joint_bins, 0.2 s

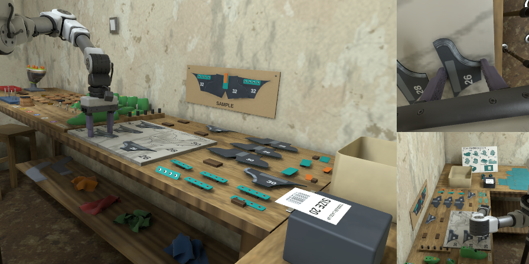R joints -30 103 109 143 97 68 -15, 469 -172 24, 0 0 -100, -99 13 0, 62. Torso joints 635. Base. Camera -160 -944 280, 83 51 -24, 53 -84 6

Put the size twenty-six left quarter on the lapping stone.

128 128 128 128 129 128 127 178 128 128 128 128
